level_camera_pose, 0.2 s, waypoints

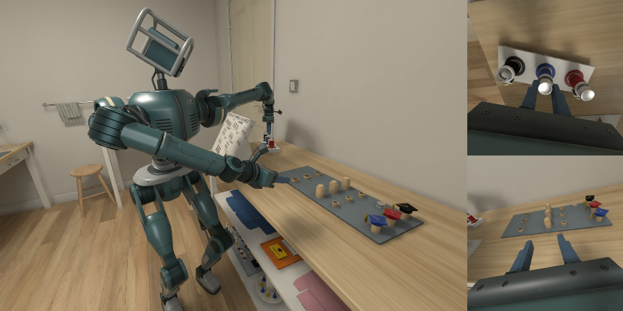R 142 320 642, 78 39 49, 53 2 -85, 48. L 234 371 1464, 0 100 0, 6 0 -100, 26. Base. Camera 484, -2 34 94, 100 5 0
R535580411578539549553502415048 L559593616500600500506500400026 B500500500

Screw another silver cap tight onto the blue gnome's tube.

L559593616500600500506500400016
